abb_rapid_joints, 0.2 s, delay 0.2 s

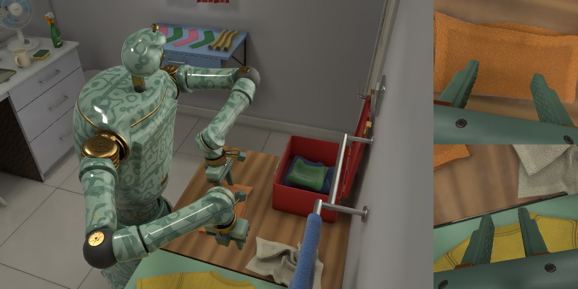R joints 90 62 -70 106 -120 103 -77, 527 -280 122, 10 24 -96, 99 -4 10, 30. L joints 115 3 -103 109 -124 94 75, 426 -47 89, 23 1 -97, -6 -100 -2, 64. Torso joints 212. Base. Camera 752 -948 1026, -29 74 -61, 94 34 -4
T_ROB_R: MoveAbsJ [90.4,61.7,-70.0,106.3,-120.1,103.0,-77.0], vmax, fine, tool0;
T_ROB_R: g_MoveTo 30.3;
T_ROB_L: MoveAbsJ [115.4,2.9,-103.0,108.8,-124.3,94.0,74.9], vmax, fine, tool0;
T_ROB_L: g_MoveTo 63.8;
Set_torso [211.9];
Set_base [0.0,0.0,0.0];

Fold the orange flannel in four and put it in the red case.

T_ROB_R: MoveAbsJ [90.4,61.7,-70.0,106.4,-120.2,102.9,-77.0], vmax, fine, tool0;
T_ROB_L: MoveAbsJ [115.3,3.2,-102.8,109.1,-124.6,94.1,75.9], vmax, fine, tool0;
T_ROB_L: g_MoveTo 66.8;
Set_base [0.1,0.0,0.0];
